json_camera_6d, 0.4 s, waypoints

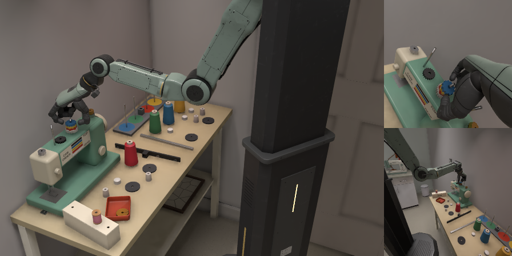R -439 -13 1610, -5 84 53, -100 -4 -3, 30, tips 22 23 129, 22 90 130, 8 53 85, -14 48 77. Base. Camera 1102, 0 -84 -54
{"arm": {"position": [-0.439, -0.013, 1.610], "rotation": [0.003, 0.535, -0.845, -0.999, -0.043, -0.031], "gripper": 0.030, "thumb": [0.022, 0.023, 0.129], "index": [0.022, 0.090, 0.130], "middle": [0.008, 0.053, 0.085], "ring": [-0.014, 0.048, 0.077]}, "base": [0.000, 0.000, 0.000]}

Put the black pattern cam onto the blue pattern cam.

{"arm": {"position": [-0.439, -0.014, 1.609], "rotation": [0.003, 0.535, -0.845, -0.999, -0.044, -0.031], "gripper": 0.030, "thumb": [0.021, 0.022, 0.129], "index": [0.022, 0.090, 0.130], "middle": [0.008, 0.053, 0.090], "ring": [-0.014, 0.048, 0.080]}, "base": [0.000, 0.000, 0.000]}
